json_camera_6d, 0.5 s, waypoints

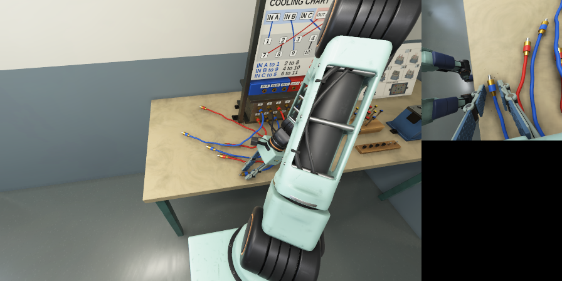R 160 134 752, -41 64 65, -21 -76 62, 30. Base. Head -9 50. Camera 690, 0 -64 -77
{"arm": {"position": [0.160, 0.134, 0.752], "rotation": [-0.886, -0.118, -0.448, -0.212, -0.757, 0.618], "gripper": 0.030}, "base": [0.000, 0.000, 0.000], "head": [-0.162, 0.881]}

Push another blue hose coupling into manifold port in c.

{"arm": {"position": [0.160, 0.134, 0.753], "rotation": [-0.887, -0.117, -0.448, -0.212, -0.757, 0.618], "gripper": 0.000}, "base": [0.001, 0.000, 0.001], "head": [-0.161, 0.880]}
